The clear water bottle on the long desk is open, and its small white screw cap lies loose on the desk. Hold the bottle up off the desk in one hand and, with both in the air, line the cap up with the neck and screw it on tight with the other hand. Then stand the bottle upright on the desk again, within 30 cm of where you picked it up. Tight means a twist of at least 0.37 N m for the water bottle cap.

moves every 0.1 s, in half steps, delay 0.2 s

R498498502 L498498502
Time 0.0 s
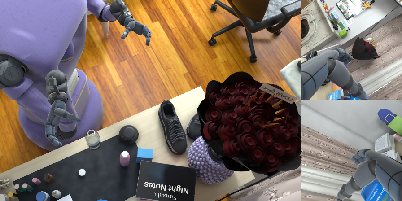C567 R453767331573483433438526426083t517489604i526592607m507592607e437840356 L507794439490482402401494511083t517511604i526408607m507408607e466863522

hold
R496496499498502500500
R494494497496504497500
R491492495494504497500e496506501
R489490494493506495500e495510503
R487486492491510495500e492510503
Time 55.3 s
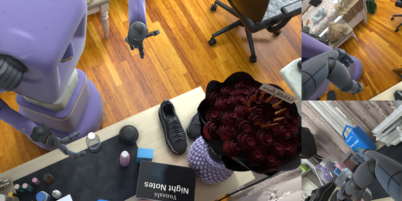C567 R448872350596502529529495405083t517489604i526592607m507592607e339862398 L510821441521593469546462419058t517497605i526423607m507423607e496769505

R463450491
R475466494
R488482498
R496492501
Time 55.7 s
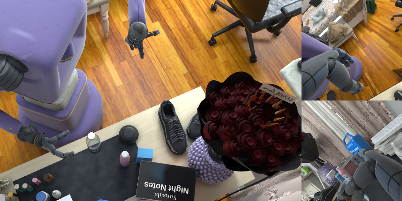C567 R439862347596502529530495405083t517489604i526592607m507592607e328853395 L510821441521593469546462419058t517497605i526423607m507423607e496769505

hold
R498498502
hold
hold
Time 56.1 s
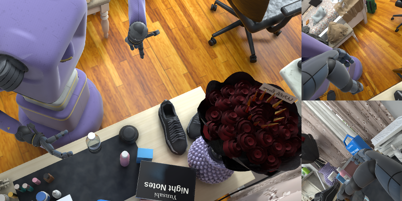C567 R437860347596502529529495405083t517489604i526592607m507592607e327852395 L510821441521593469546462419058t517497605i526423607m507423607e496769505

hold
hold
hold
hold
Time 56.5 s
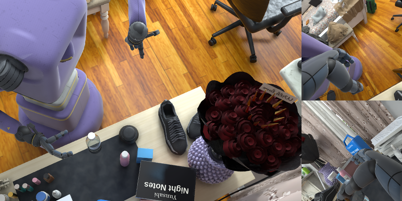C567 R437860347596502529529495405083t517489604i526592607m507592607e327852395 L510821441521593469545462419058t517497605i526423607m507423607e496769505

hold
hold
hold
hold
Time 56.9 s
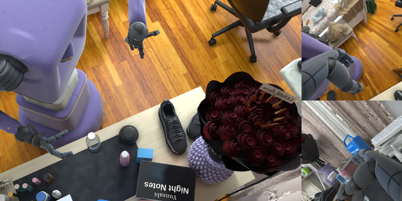C567 R437860347596502529529495405083t517489604i526592607m507592607e327852395 L510821441521593469545462419058t517497605i526423607m507423607e496769505

done
